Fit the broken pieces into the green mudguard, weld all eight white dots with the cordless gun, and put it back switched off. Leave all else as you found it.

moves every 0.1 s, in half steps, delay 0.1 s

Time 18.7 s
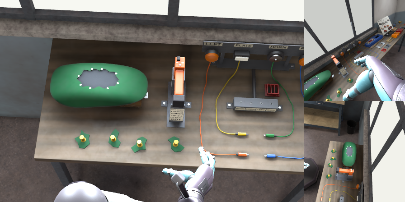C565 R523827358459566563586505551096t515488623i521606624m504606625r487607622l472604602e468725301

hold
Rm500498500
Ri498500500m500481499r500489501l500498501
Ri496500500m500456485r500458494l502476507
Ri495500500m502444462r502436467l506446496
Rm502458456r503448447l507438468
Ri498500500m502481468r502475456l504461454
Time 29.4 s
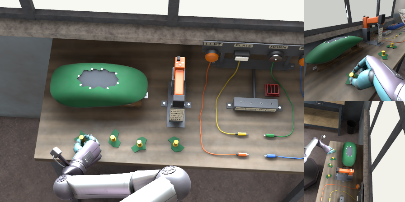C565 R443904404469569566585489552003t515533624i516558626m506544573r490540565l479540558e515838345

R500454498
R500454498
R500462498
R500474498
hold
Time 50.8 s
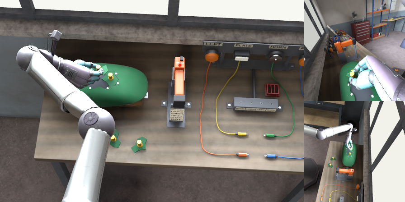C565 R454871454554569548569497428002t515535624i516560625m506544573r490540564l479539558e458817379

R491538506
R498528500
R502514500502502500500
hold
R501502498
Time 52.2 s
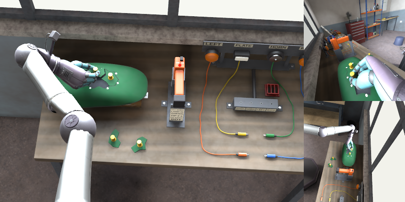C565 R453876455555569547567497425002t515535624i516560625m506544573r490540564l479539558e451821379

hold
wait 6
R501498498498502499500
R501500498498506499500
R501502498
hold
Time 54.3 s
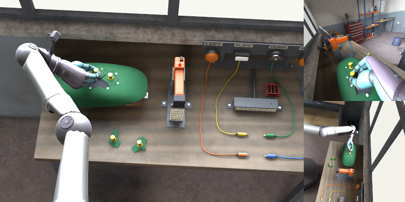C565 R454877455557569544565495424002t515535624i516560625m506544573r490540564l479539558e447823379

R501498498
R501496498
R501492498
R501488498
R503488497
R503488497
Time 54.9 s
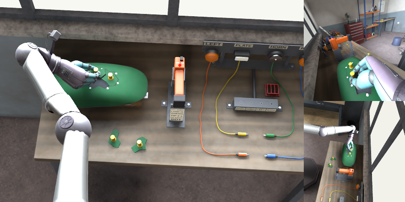C565 R453876455557569544565495424002t515535624i516560625m506544573r490540564l479539558e447822379

hold
hold
hold
hold
R500500498494504499500
R500502498490506500500
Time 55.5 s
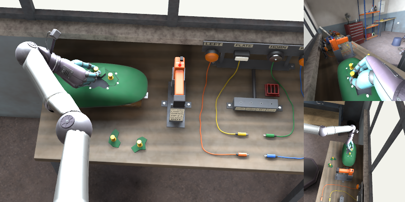C565 R454875455557569544564495424002t515535624i516560625m506544573r490540564l479539558e447822379

R500504498490506500500
R501504496494504499500
R503504495
R503504497
R501504498
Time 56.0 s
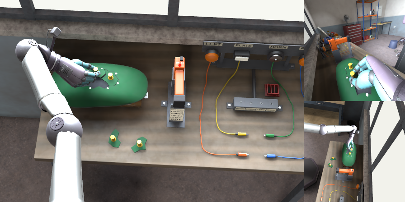C565 R453876455559571539562491422002t515535624i516560625m506544573r490540564l479539558e440824378

hold
R501502498
hold
hold
R503500497
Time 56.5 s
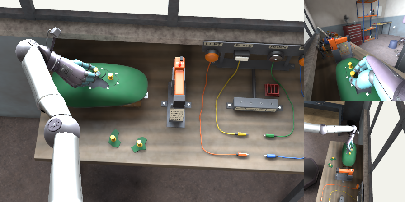C565 R453877455559571539562491422002t515535624i516560625m506544573r490540564l479539558e439825378

hold
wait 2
R503498495
R503492495
R503482497
R503470497
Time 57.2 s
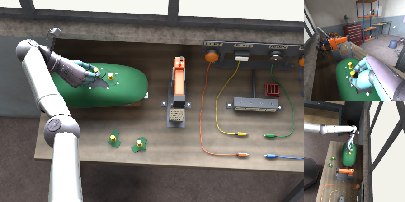C565 R453877455559571539562491422002t515535624i516560625m506544573r490540564l479539558e440824378

R505456495500498500500
R508448492500494500500
R521454483502484501500e595442513
R534468471502476501500e624428504
R546482461502468501500
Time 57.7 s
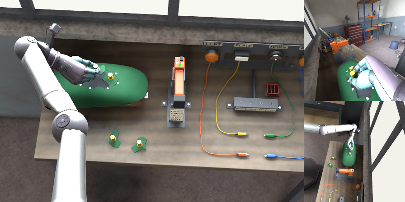C565 R455869455556571543567492426002t515535624i516560625m506544573r490540564l479539558e453816380

R560494449502460501500
R570506439502450501500e652414467
R581514432502442501500
R591522422502434501500
R607532412503424503500
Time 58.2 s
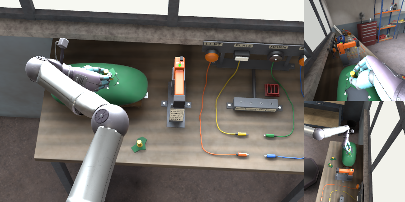C565 R466869447541569559585494448002t515535624i516560625m506544573r490540564l479539558e483800373

R619538403503414505500
R631544394501404506500e687426342
R634550389501398506500e678434313
R632554389502396508500e663450290
R627556391500398508500e639474277
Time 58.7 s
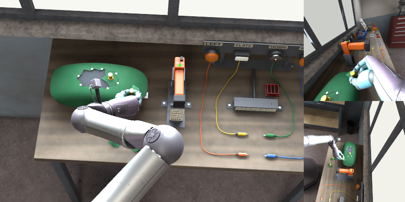C565 R490876430499567574600496505002t515535624i516560625m506544573r490540564l479539558e517786344

R618556397500402508500e621508269
R613556402499404506500e604556256
R604556410499412504500e584614251
R600556419497420503500
R598554428496428501500
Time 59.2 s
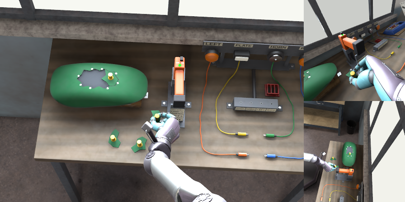C565 R510888411448565555574502568002t515535624i516560625m506544573r490540564l479539558e538798299

R592546438498440500500e490718326
R580538449500454500500e474682389
R553524465502468501500e475618444
Re484562477
hold
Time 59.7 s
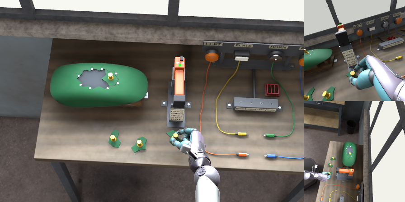C565 R524895401433565536549503587002t515535624i516560625m506544573r490540564l479539558e535829276

R501500498500498500500
hold
hold
hold
hold
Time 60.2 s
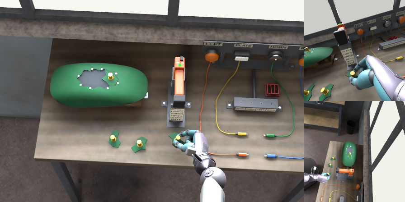C565 R524895400433565535549503587002t515535624i516560625m506544573r490540564l479539558e535830276

hold
hold
hold
R496500501
R494500501
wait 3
R487482507500508498500
R476466514500518498500
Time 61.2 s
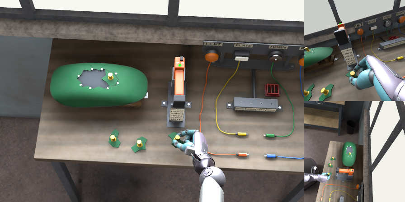C565 R524895401433565535549503587002t515535624i516560625m506544573r490540564l479539558e535829276

R457446526500530498500
R444432533501538498500
R433418540501546498500
R423412547501554496500e465252676
R416408552501564494500e425262706
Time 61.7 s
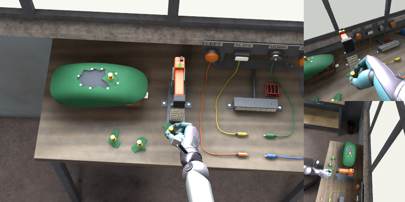C565 R515884407443566549566502575002t515535624i516560625m506544573r490540564l479539558e537795293

R413412557498572492500e392300714
R411420560498576490500e371346704
R409428560495576489500e354384692
R400436566495580489500e344424684
R390442573496584491500
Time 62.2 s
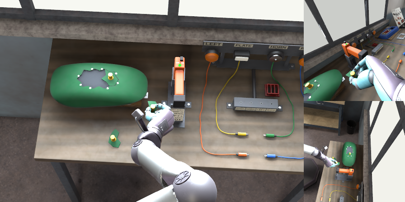C565 R499868421473568569593499537002t515535624i516560625m506544573r490540564l479539558e514765332

R377452582494588491500
R365464589492596494500
R357480593490598494500
R362498585491594496500
R372514577489584498500e344628624
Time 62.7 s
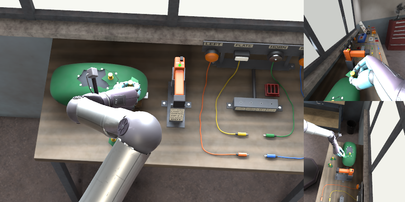C565 R476860440525570567596494471002t515535624i516560625m506544573r490540564l479539558e484772363

R388524567492576500500
R410530556494564499500
R429534547496552499500
R442536540496544499500
R449536538498538499500
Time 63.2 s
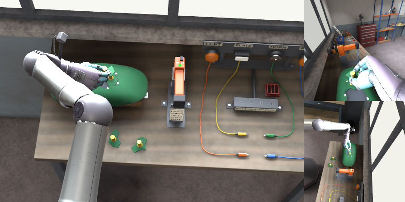C565 R460865450549573548577491436002t515535624i516560625m506544573r490540564l479539558e457796378

R460542532498532500500
R470548523500524500500
R484546512500516500500
R493536504
R500522500
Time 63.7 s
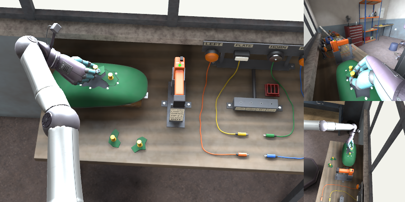C565 R453874455557574536563489423002t515535624i516560625m506544573r490540564l479539558e436817378

hold
hold
hold
hold
hold
hold
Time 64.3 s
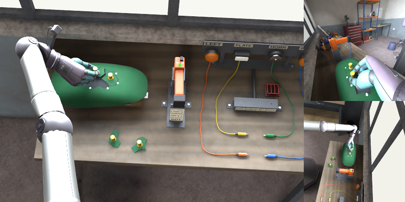C565 R453876456557573537563490423002t515535624i516560625m506544573r490540564l479539558e435819378

R503498495
R506496492
hold
hold
hold
hold
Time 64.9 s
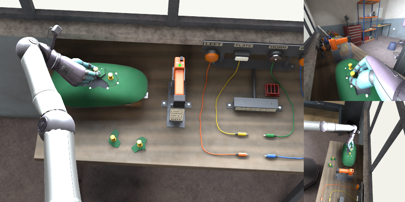C565 R453876455557573537563490423002t515535624i516560625m506544573r490540564l479539558e436818378

hold
R503500497
R503502497
R501504498
R501504496
R501504496
hold
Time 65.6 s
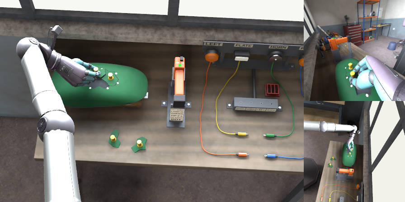C565 R453876455557573537563490423002t515535624i516560625m506544573r490540564l479539558e436819378

R503502495
R503502495
R503502497
R503502497
hold
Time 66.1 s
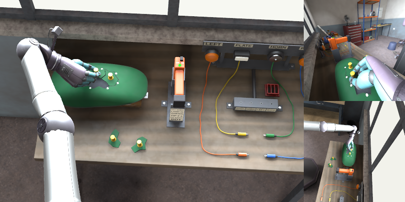C565 R453877455557573537563490423002t515535624i516560625m506544573r490540564l479539558e435820378

R501500498
hold
hold
Rt499501500
hold
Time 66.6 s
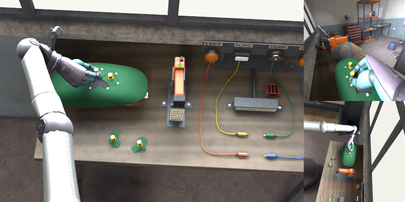C565 R453878455557573537563490423002t515535624i516560625m506544573r490540564l479539558e435820377

hold
Ri500499500
Rt501500500i500499500
Rt501498500i500502500
Rt501495500i500504500
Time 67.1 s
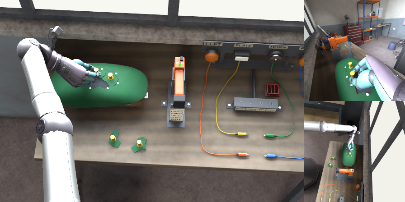C565 R453878456557573537563490423002t515535624i515561626m506544573r490540564l479539558e435820378

Rt500495500i500505500
hold
R503498495t500497500i500501500m500500501r500500501l500500501
Rt500498500
hold
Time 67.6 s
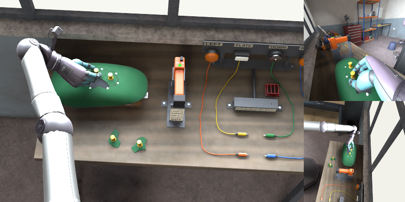C565 R453878456557573537563490423010t515529624i516565626m506544573r490540565l478539559e435820378

Rr500500501
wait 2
R503488495m500500501
R503478495
R507468488500494500500
R510462479502488501500
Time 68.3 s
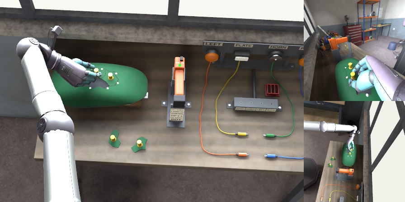C565 R453876455557573537563489423011t515529624i516565626m506544574r490540566l478539559e437817378

R514458472502484501500
R518456463502478501500
R524458451502468501500
R528460442503460503500
R532462433503454503500
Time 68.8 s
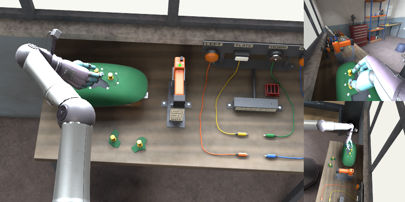C565 R456868449550573548575491435011t515529624i516565626m506544574r490540566l478539559e456796378

R535466428501450504500
R543468418501440504500
R551470410501428506500
R559474402502416508500
R568484396502402508500e636380370
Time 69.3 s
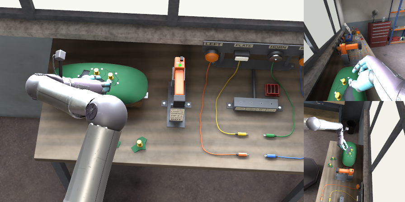C565 R465861434519572567597496477011t515529624i516565626m506544574r490540566l478539559e479773366

R574496393500394508500e639394349
R575508396500388508500e642418334
R572518403498388511500e642446323
R566528413496388511500e646486316
R564538422494390510500e653532311
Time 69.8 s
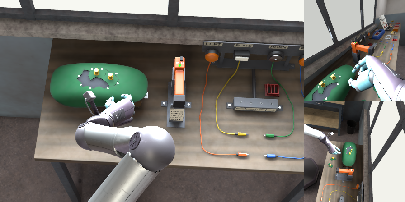C565 R477862418465571561588501548011t515529624i516565626m506544574r490540566l478539559e506758336

R566548431494390508500
R568558439494390508500
R575568452495392505500
R581580461495394503500e611746357
R584592474494396501500e569740425
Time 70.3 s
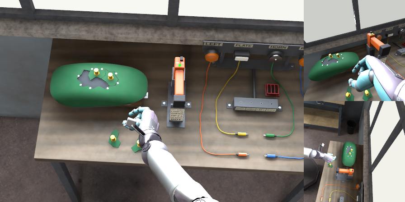C565 R488875406432571518534508594011t515529624i516565626m506544574r490540566l478539559e534785301

R579606486495396503500
R562602492495408505500
R544586494495424505500
R525558492497450505500
R511532493499472502500
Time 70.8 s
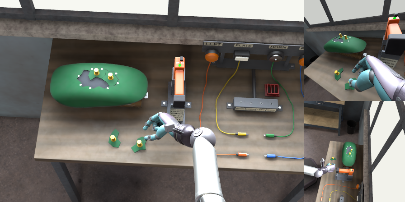C565 R499892403431569479482511598011t515529624i516565626m506544574r490540566l478539559e537817307

R503512495
hold
hold
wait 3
R496498501
R494498501
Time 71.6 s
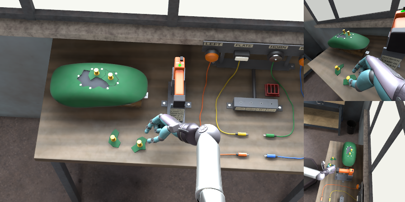C565 R500893403431569477479511597011t515529624i516565626m506544574r490540566l478539559e537819309

hold
R496500501
hold
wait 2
R493506497
R487518495
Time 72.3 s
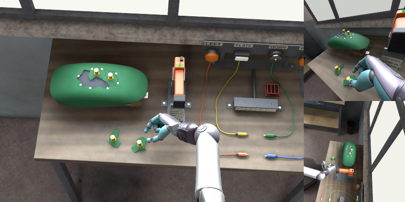C565 R499893404431569477479511597011t515529624i516565626m506544574r490540566l478539559e537819309

R477536491
R471550488500500498500
R466556487
R469552489
R477538491
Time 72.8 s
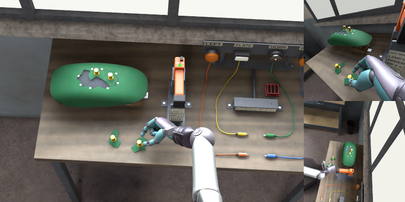C565 R495901402432569477479512597011t515529624i516565626m506544574r490540566l478539559e536824310

R484526493
hold
hold
hold
hold
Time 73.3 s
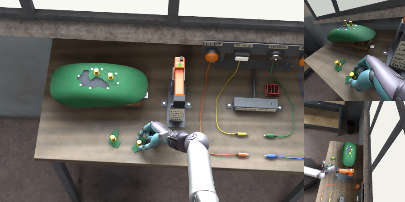C565 R492905401432569477479512597011t515529624i516565626m506544574r490540566l478539559e536825310

Rt500505500i500495500
hold
Rt500505500i500494500
Rt500504500i501494500
Rt500504500i501494500
Rt500501499i500498499m500500499
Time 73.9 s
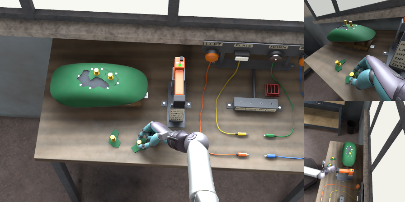C565 R492905401432569477479512597003t515533625i516559626m506544575r490540566l478539559e536825310

Rt500501499r500500499
Rm500500498l501500499
hold
hold
R497492497
R497482497
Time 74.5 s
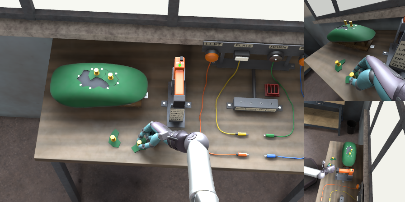C565 R492905401432569477479512597003t515533624i516559625m506544573r490540565l479539558e536825310

R498466499
R498454499
R498454499
R500462498
R500474498
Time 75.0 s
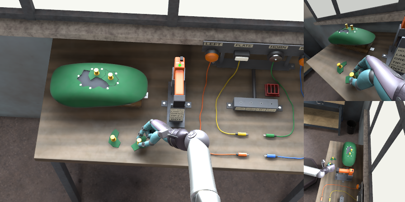C565 R492899401432570477479512597003t515533624i516559625m506544573r490540565l479539558e537820309

hold
R498494499
hold
hold
R491486504500510500500e502494491
R480470513500526502500e505482478
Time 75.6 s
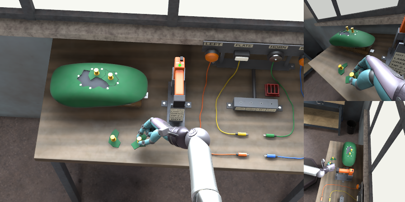C565 R492896402432569477479512597003t515533624i516559625m506544573r490540565l479539558e537819308

R464444529502552501500
R446426543504574501500
R432414553504592501500
R425414556505600503500
R421418557507606504500
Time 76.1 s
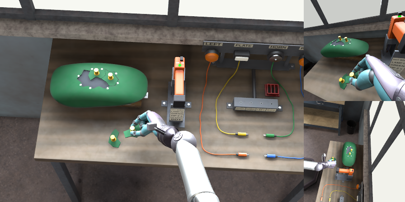C565 R482883411429569511525511596003t515533624i516559625m506544573r490540565l479539558e537800307

R421426559509608502500e391306661
R422434561510610500500e360340684
R424444563507612496500e341390691
R422452563507614494500e332442689
R416460565504614493500e330488679
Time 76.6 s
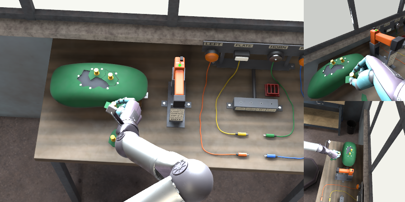C565 R468870427454565560582507556003t515533624i516559625m506544573r490540565l479539558e513771340

R411470566504614493500e328530669
R405480567503614493500e323566658
R403492568501612494500e321590640
R402502566501608496500e316610621
R410514562499602496500e319622597
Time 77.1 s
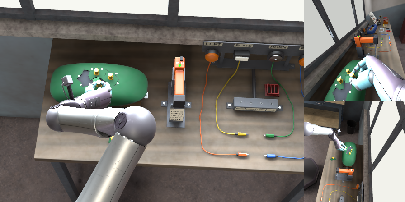C565 R454866442510564576599503485003t515533624i516559625m506544573r490540565l479539558e480781369

R417526558499592496500
R436536544499574496500
R457546528500550498500
R478544513501528498500
R493536504
